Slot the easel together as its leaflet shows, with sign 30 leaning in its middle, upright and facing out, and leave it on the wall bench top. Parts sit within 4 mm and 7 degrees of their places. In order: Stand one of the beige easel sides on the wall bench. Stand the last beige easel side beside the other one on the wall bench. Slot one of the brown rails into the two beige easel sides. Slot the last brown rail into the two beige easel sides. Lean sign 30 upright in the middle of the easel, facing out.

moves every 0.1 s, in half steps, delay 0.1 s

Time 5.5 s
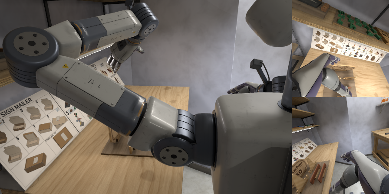C521 R570579433436562544548488587096t515488623i521606624m504606625r487607622l472604602e667574401 L479540456518557580594467502096t515512623i521394624m504394625r487393622l472396602e439520360

hold
L503502497498500499500
L516508486491502502500
L537520463480506505500
L561534436467512507500
L577548409456516511500
L582554390448516515500
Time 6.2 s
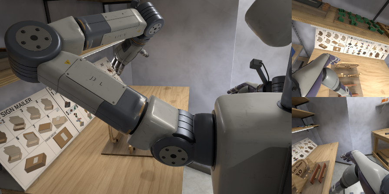C521 R570579433436562544548488587096t515488623i521606624m504606625r487607622l472604602e667574401 L485544450519566572595470502096t515512623i521394624m504394625r487393622l472396602e442517360

L575558380443516517500
L562554382443514519500
L543546396450512517500
L528532421463508513500
L515518452478504506500
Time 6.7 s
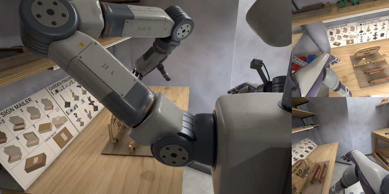C521 R570579433436562544548488587096t515488623i521606624m504606625r487607622l472604602e667574401 L500557422514592537599484501096t515512623i521394624m504394625r487393622l472396602e452505358

L505508481489502503500
hold
hold
hold
hold
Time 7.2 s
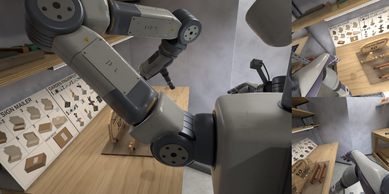C521 R570579433436562544548488587096t515488623i521606624m504606625r487607622l472604602e667574401 L502560416511595528599488501096t515512623i521394624m504394625r487393622l472396602e454502358

Rr500499500
Ri501500500m501500500r500482501l500495503
Ri502500500r501452490l503467506
Ri502500500m502500500r502438461l507440489
Rr502458450l507444460
Rr501484463l502472455
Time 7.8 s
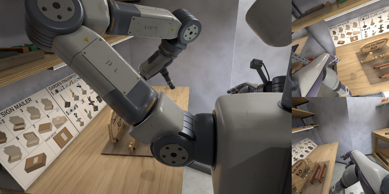C521 R570579433436562544548488587096t515488623i523605624m505606625r488569617l474581609e667574401 L502560416512595528599488501096t515512623i521394624m504394625r487393622l472396602e454502358

Rr501498482l500497472
hold
Rr500500495l501500496
B502500504
B506500511
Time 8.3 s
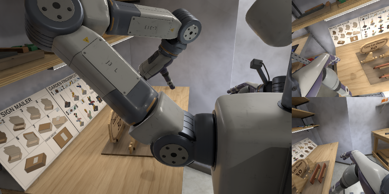C521 R570579433436562544548488587096t515488623i523606624m506606625r490540568l478540562e667574401 L502560416512595528599488501096t515512623i521394624m504394625r487393622l472396602e454502358

B510500521
B515499530
B520499538
B525499546
B529497554
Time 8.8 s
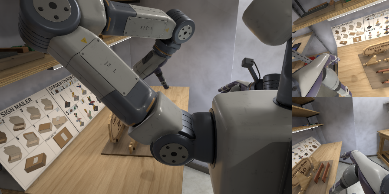C521 R562579438432562539541488590096t515488623i523606624m506606625r490540566l479539560e662574415 L496559416509595529599488508096t515512623i521394624m504394625r487393622l472396602e453502355

B533495562
B536494567
B540492573
B543488578
B545485582
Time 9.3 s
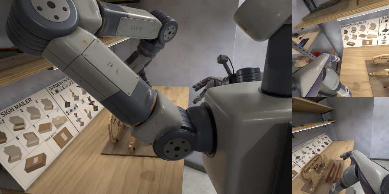C521 R542579453425562523520488597096t515488623i523606624m506606625r490540566l479539560e644574451 L482559416503595530595488530096t515512623i521394624m504394625r487393622l472396602e453503347

B545482584
B546478586
B545475587
B544473587
B540471585
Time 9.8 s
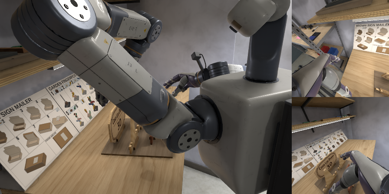C521 R519579464422562502493488599096t515488623i523606624m506606625r490540566l479539560e615574495 L471560413495595530583488554096t515512623i521394624m504394625r487393622l472396602e464503338

B537469584
B533469580
B530470576
B526470572
B521472565
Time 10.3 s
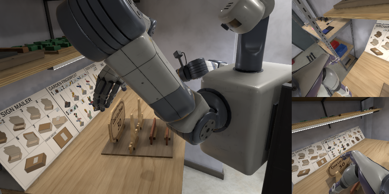C521 R498579469425562479464488593096t515488623i523606624m506606625r490540566l479539560e582574526 L468560406486595527563488577096t515512623i521394624m504394625r487393622l472396602e484503331

B518474559
B514477552
B511480544
B508484535
B506488527
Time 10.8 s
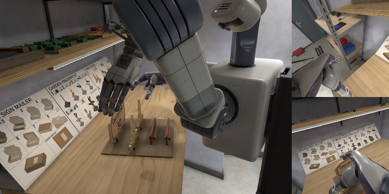C521 R487579466432562462444488582096t515488623i523606624m506606625r490540566l479539560e559574539 L472559397480595523544488589096t515512623i521394624m504394625r487393622l472396602e503503329

B504492519
B502496510
hold
hold
hold
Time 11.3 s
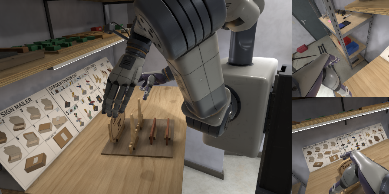C521 R485579464434562458439488578096t515488623i523606624m506606625r490540566l479539560e552574542 L474560395479595521538488592096t515512623i521394624m504394625r487393622l472396602e508502328

hold
hold
hold
R500492500e500492500 L500492500e500492500
R500482500e500482500 L500482500e500482500
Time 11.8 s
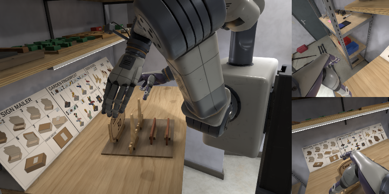C521 R485579464434562458439488578096t515488623i523606624m506606625r490540566l479539560e552574542 L474560395479595521538488592096t515512623i521394624m504394625r487393622l472396602e508502328

R500468500e500468500 L500468500e500468500
R500458500e500458500 L500458500e500458500
R500446500e498450499 L500448500e502452499
R500440500e498446499 L500440500e504450499
R500444500e498448499 L500444500e502452499
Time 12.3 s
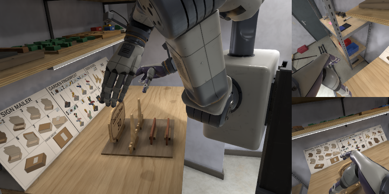C521 R485570464434562458439488578096t515488623i523606624m506606625r490540566l479539560e552567542 L474550395479595521538488592096t515512623i521394624m504394625r487393622l472396602e508495328

R500450500e500452500 L500450500e500454500
R500454500e500454500 L500454500e500454500
R500456500e500454500 L500456500e500454500
R500454500e500454500 L500454500e500454500
R500456500e500454500 L500456500e498454499
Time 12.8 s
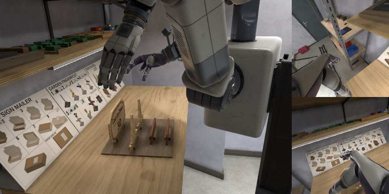C521 R485558464434562458439488578096t515488623i523606624m506606625r490540566l479539560e552555541 L474538395479595521538488592096t515512623i521394624m504394625r487393622l472396602e509484328

R500454500e500454500 L500452500e500454500
R500456500e500454500 L500454500e500454500
R500454500e500454500 L500454500e500454500
R500452500e500454500 L500454500e500454500
R500454500e500454500 L500456500e500454500
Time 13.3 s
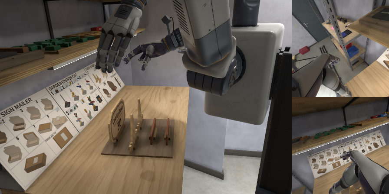C521 R485547464434562458439488578096t515488623i523606624m506606625r490540566l479539560e552544541 L474528395479595521538488592096t515512623i521394624m504394625r487393622l472396602e509473328

R500458500e500456500 L500458500e500454500
R500456500e500456500 L500456500e500454500
R500454500e500454500 L500454500e500454500
R500456500e500454500 L500454500e500454500
R500456500e500454500 L500456500e498454499
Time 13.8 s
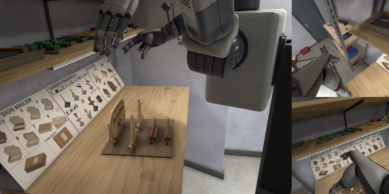C521 R485536464434562458439488578096t515488623i523606624m506606625r490540566l479539560e552533541 L474517395479595521538488592096t515512623i521394624m504394625r487393622l472396602e509462328

R500460500e502456501 L500460500e498454499
R500468500e502464501 L500468500e496458499
R500480500e502476501 L500480500e498472499
Le498488499
hold
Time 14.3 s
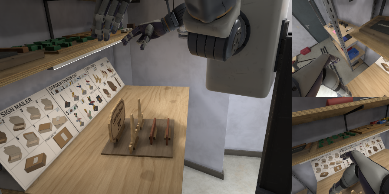C521 R485529464434562458439488578096t515488623i523606624m506606625r490540566l479539560e552524542 L474510395479595521538488592096t515512623i521394624m504394625r487393622l472396602e508453329

hold
R498500499502500501500t500510501i500486501m500489500
R496502499t500512501i500485501m500488500
Rt500514501i501488500m500488500
Rt500512500i501489500m500488500
Rt500512500i500495500m500488500
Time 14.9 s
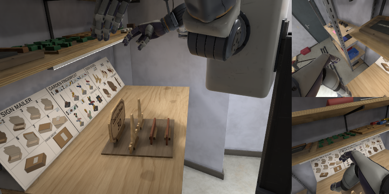C521 R484529464434562459439487578077t515500624i523591625m506594625r490540566l479539560e552524541 L474510395479595521538488592096t515512623i521394624m504394625r487393622l472396602e508453329

Rt500505500i500495500m500495500 L500500500
Rt500504500i500496500m500495500
Rt500504500i500497500l500500499
Rt501520498i499491499m500490498r500501498l500500498
R500502500502500499500t500508499i499495499m500496499r500500499l500500499
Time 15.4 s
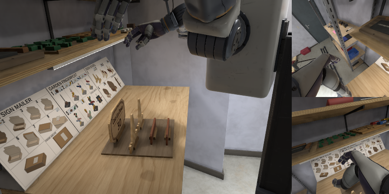C521 R484529464434562459439487578055t515511624i524582625m506582625r490540566l479539560e552524541 L474510395479595521538488592096t515512623i521394624m504394625r487393622l472396602e508453329

R496508501505498497500t500496500i500502500m500502500r500500501l500500501
R487520503512498493500r500500501e492512492
R476538506522496489500e489526489
R467556507533496484500e479536480
R462574510541494478500e476542475
